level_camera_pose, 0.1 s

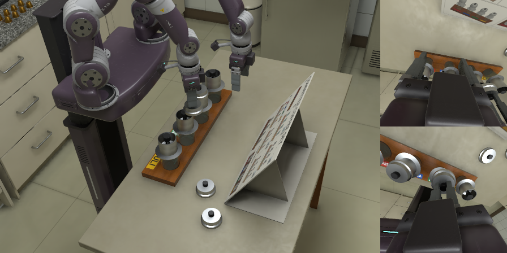R -58 925 1140, 0 100 -1, 14 -1 -99, 17. L 111 944 1266, -1 100 0, -40 0 -91, 82. Base. Camera 1137, -5 67 74, 100 7 0
R486731535500600499514499401017 L528736566499600500460500409082 B500500500

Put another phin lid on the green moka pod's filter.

R484731539499600499511500401008
